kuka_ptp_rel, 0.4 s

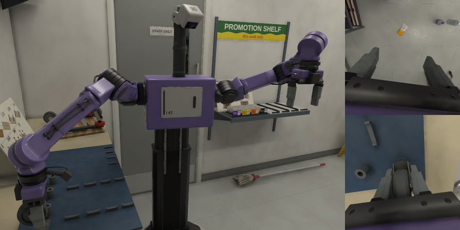R joints 112 8 -41 63 61 -73 53, 565 -513 72, 0 0 -100, 98 18 0, 35. L joints 152 68 55 97 58 143 151, 437 392 357, 0 0 -100, 0 100 0, 94. Torso joints 777. Base. Camera 1204 -262 550, -94 19 -27, 19 98 2

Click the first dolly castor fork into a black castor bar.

R: PTP_REL {A1 5.49, A2 -1.01, A3 -1.15, A4 1.76, A5 -1.22, A6 -4.10, A7 2.03}
R: GRIP(0.0)
L: PTP_REL {A1 0.27, A2 0.27, A3 -0.14, A4 0.18, A5 -0.19, A6 0.17, A7 -0.17}
